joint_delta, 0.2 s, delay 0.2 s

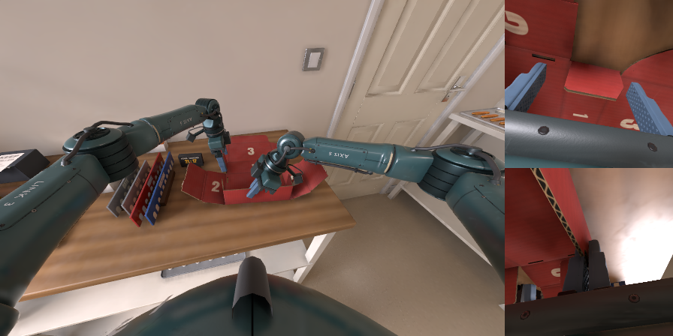R joints 80 29 -91 94 -82 59 -36, 460 5 53, -4 50 -87, -100 -9 0, 3. L joints 85 11 -90 40 -85 81 -56, 627 111 54, 1 -14 -99, 100 9 -1, 95. Torso joints 400. Base. Head 0 42. Camera 112 0 475, 74 0 -67, 0 -100 0

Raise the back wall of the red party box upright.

R496499497495500500498497 L488531493570491482538501 B500500500
